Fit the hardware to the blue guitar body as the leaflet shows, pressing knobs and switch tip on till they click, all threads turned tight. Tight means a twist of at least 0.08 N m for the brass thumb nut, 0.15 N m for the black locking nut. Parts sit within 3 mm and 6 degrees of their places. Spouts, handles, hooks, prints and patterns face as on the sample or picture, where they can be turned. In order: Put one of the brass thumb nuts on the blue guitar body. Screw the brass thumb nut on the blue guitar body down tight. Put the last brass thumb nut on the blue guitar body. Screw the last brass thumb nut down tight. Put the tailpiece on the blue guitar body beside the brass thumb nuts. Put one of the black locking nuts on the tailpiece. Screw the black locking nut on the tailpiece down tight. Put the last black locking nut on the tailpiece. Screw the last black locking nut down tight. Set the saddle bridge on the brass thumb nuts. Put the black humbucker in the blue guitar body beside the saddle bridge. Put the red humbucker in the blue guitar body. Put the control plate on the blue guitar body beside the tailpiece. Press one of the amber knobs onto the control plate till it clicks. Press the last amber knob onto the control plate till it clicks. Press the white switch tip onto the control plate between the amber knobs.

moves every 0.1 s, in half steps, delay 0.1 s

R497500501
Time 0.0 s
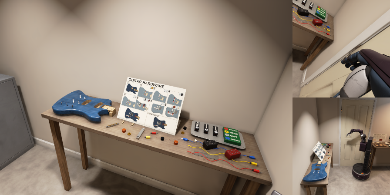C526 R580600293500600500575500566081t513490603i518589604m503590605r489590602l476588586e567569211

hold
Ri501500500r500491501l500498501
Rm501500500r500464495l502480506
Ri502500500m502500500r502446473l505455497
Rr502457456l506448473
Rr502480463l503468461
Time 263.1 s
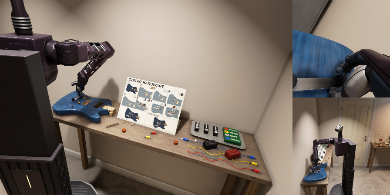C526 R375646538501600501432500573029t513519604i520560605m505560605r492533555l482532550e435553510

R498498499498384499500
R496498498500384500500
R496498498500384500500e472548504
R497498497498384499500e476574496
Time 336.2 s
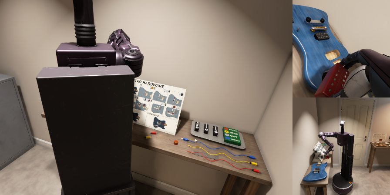C526 R424622471500600500491500600066t512500605i520579606m505579605r491536547l482535542e459533484

hold
hold
hold
hold
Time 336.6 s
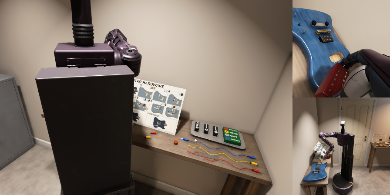C526 R421622470500600500488500599066t512500605i520579606m505579605r491536547l482535542e456533484

hold
R497498501500502500500
R495498526500508500500
R493498558500518500500
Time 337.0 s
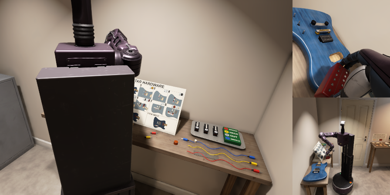C526 R421622470500600500489500599066t512500605i520579606m505579605r491536547l482535542e457533484

R490498585502524501500e524490504
R488498595502528501500e524492506
R488498601500530500500e518494503
R486498599500530500500e517514507
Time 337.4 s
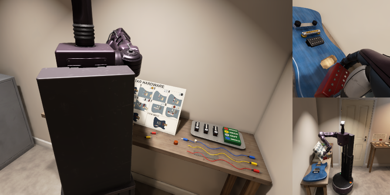C526 R420622485500600500503500600066t512500605i520579606m505579605r491536547l482535542e461531485

R486498599502530501500e518520508
R489502597502530501500e508534508
R490520585500526500500
R492542566500520500500
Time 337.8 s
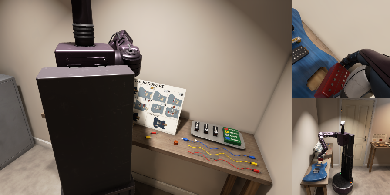C526 R418622507500600500526500597066t512500605i520579606m505579605r491536547l482535542e464537486

R493558536502512501500e490568502
R496562514
R499540497
R498516495
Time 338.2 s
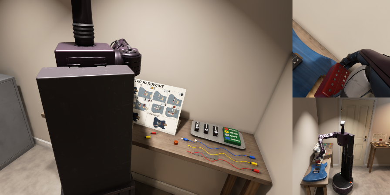C526 R417632514500600500533500594066t512500605i520579606m505579605r491536547l482535542e463546486

hold
hold
R502520496501502498500t502519500i499491500r500501500
R502542494
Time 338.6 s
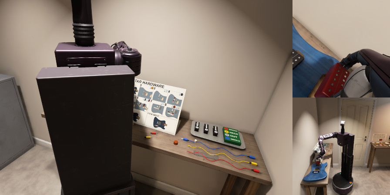C526 R417634514500600500533500594066t512500605i520579606m505579605r491536547l482535542e462548486

R502550494e500550496
R500540496e506550496
R500526496e508536497
R500514496
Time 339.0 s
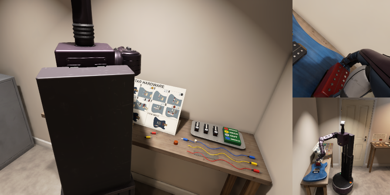C526 R417643514500600500534500594066t514500605i520579606m505578605r491536547l482535542e462556485

R499508497t499519500
R499506497
R499508497
R499506497
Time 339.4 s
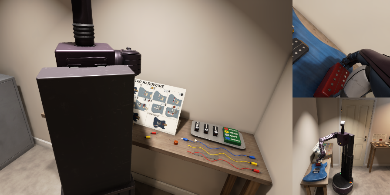C526 R417645514500600500534500594066t513500605i520578606m505578605r491536547l482535542e462559485

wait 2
R499498497
hold
R499498497500502500500
hold
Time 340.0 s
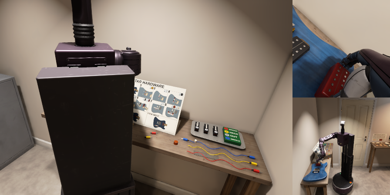C526 R417647514500600500534500594066t513500605i520578606m505578605r491536547l482535542e462560485

hold
R499510497
R499520497
R500526496
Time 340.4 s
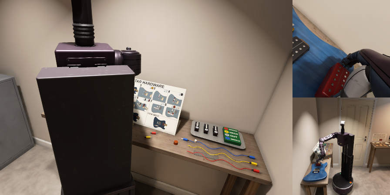C526 R417648514500600500535500594066t512500605i520578606m505578605r491536547l482535542e461562484

R499522497
R499514497
hold
hold
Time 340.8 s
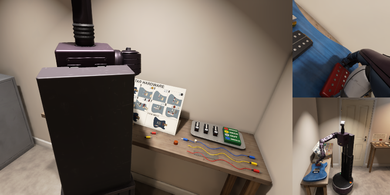C526 R417652514500600500535500594066t512500605i520578606m505578605r491536547l482535542e461564484

R502502496t500515501i500494501m500491500
Rt500505500i500498500m500497500
Rt500499500i500501500m500501500
Rt499497500i500503500m500503500
Rt499496500i500504500m500504500
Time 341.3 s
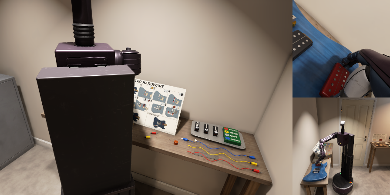C526 R417652514500600500535500594069t513498605i520580606m505580606r491536547l482535542e461564484

Ri500503500
Rt500498500
Ri500503500
R500498500
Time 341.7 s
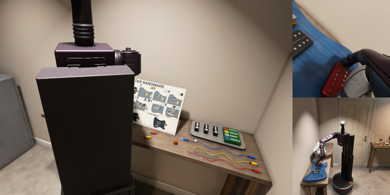C526 R417652513500600500535500594074t512495605i520581606m505582606r491536547l482535542e461564484

R500488500i500504499
R500476500
R499458497m500501500r500499501l500500501
R497448497
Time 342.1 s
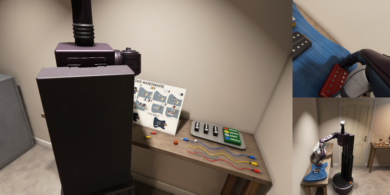C526 R418649514500600500535500594076t512495605i520584605m505583606r491536547l482535542e462562485

R497442497m500501500r500498505l501498504
R499444497t501499500r500499503l501498505
R499462497r500499503
Rr500499504
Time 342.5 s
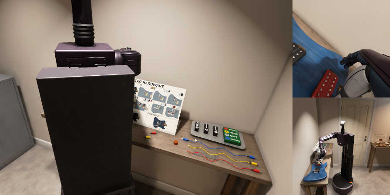C526 R417640514500600500535500594077t512495605i520585605m505584606r491534551l482533546e464556486

Rl500500501
Rr500500503l500500501
Rl500500501
Rl500500501
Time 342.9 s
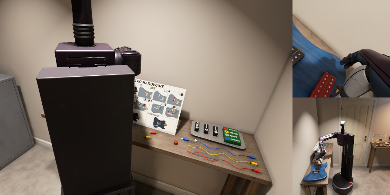C526 R417638514500600500535500594078t513494605i520585605m505584606r491534555l482533549e465555486

Rt500499500i498501500m499488499
Rt500497499i496503499m499465486
Rt500496499i494504499m500456467
Rt500496499i495503499m500468461l501500501
Rm501487471
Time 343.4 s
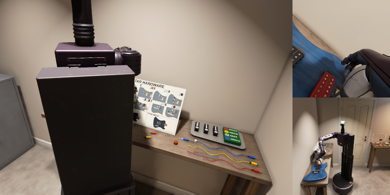C526 R417638514500600500535500594062t513491604i515588604m504543583r491534555l482533549e465555486

hold
hold
hold
R499480497
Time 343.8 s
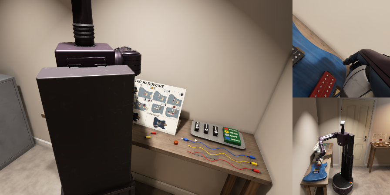C526 R417638514500600500535500594061t513489603i513589604m505537563r491534555l482533550e465555486

R500460496500498500500t500505501i500495501e505460504
R503442488500492500500t500510499i499489497e515444506
R506436476500484500500t500513495i500488495
R512452462500472500500t500513488i500487486
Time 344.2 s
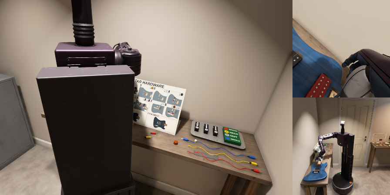C526 R418630513500600500531500595049t513497604i513580604m505537563r491534555l482533550e466549487

R517474451500464500500t500511488i500489489e527456503
R521492446500458500500t500507495i500497498
R520496443499458497500t500506498i501497500m500500499r500500499l500500499
R520500443499458497500t500501499i500501499m500499500r500500501l500499500
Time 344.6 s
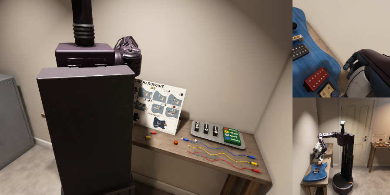C526 R421625504500600501507499600031t513510593i513569594m505537563r491534555l482533550e472541488

R519500445500458500500t500503499i501495497m500500499r500500499l500500499
R519500445500458500500t500507499i501492497m500500497r500500497l500500498
R518500447500454500500t500500499i500500499m500501500r500500501l500500501
R511500463498442499500t500505498i500496499m500500499r500501500l501500500e553500498
